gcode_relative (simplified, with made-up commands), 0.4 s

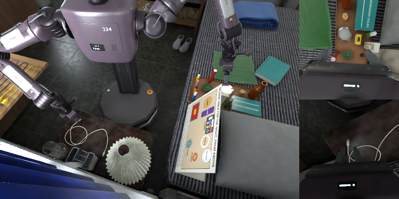R 313 -268 56, 0 0 -100, 54 84 0, 26. L 66 655 253, 7 28 -96, 97 -26 0, 110. Base. Camera 697 243 973, -51 -4 -86, -5 100 -1

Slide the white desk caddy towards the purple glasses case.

T1 G91 G1 X0.4 Y0.1 Z3.9 A0.3 B0.0 C0.5 S26.3
